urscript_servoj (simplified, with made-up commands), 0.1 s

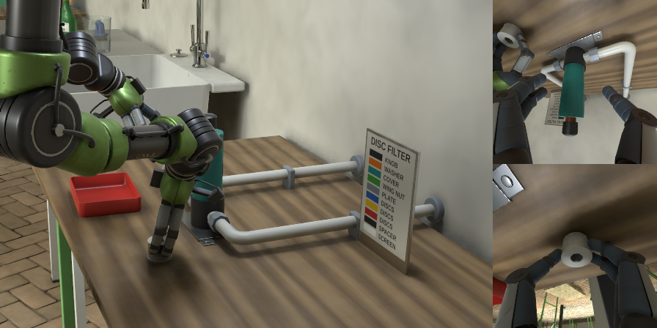R joints -18 -16 97 40 -61 132, 316 -52 33, -22 13 -97, -53 -85 1, 35, tips 0 -25 144, 12 26 146, -12 27 146. L joints -25 -29 121 -35 -50 -84, 406 92 167, 44 -44 -79, 71 71 0, 84, tips 0 51 145, 12 -50 147, -12 -50 147. Torso joints 733. Base. Camera -310 -1112 594, 58 75 -32, 80 -60 3
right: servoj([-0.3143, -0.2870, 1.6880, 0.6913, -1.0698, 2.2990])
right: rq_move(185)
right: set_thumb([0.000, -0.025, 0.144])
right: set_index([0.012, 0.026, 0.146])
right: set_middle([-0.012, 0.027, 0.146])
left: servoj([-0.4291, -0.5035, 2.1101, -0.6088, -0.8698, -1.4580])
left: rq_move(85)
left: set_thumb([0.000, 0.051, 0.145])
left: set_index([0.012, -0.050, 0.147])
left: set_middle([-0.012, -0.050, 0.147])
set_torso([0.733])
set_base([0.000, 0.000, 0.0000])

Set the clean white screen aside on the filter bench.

right: servoj([-0.3152, -0.2834, 1.6702, 0.6953, -1.0578, 2.2891])
right: rq_move(215)
right: set_thumb([0.000, -0.007, 0.138])
right: set_index([0.012, 0.010, 0.141])
right: set_middle([-0.012, 0.010, 0.141])
left: rq_move(84)
left: set_thumb([0.000, 0.052, 0.146])
set_base([0.000, 0.000, -0.0002])
